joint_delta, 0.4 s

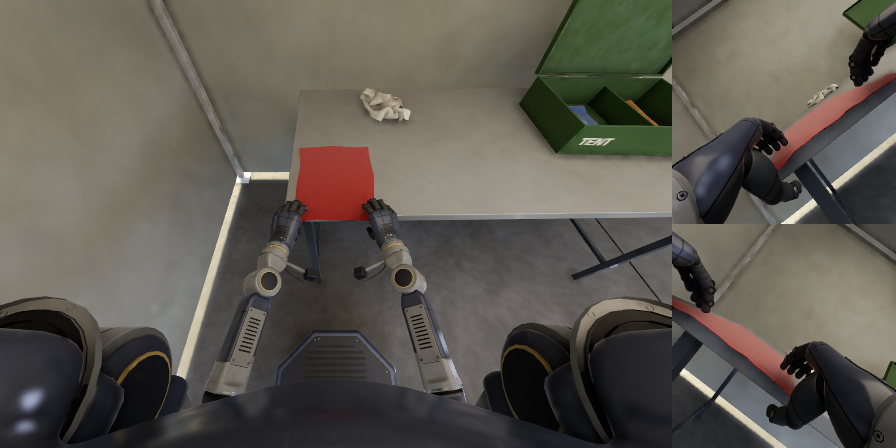R joints 7 -18 -14 104 52 -8 -57, 487 -98 -2, 70 17 -70, 68 16 72, 56, tips 15 11 124, 21 82 125, 4 82 125, -12 82 122, -27 84 110. L joints 1 -18 -10 105 43 -6 -47, 483 105 -5, 70 -15 -70, -68 15 -71, 56, tips 15 -11 124, 21 -82 125, 4 -83 125, -12 -82 122, -27 -84 109. Torso joints 495. Base. Head 0 57. Camera 101 0 563, 54 0 -84, 0 -100 0

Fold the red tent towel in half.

R522524481491487496518498t500500500i500499500m500499500r500499500l500500499 L502525498490504499505498t500499500i500501500m500500500r500501500l500500500 B500500500 E501500
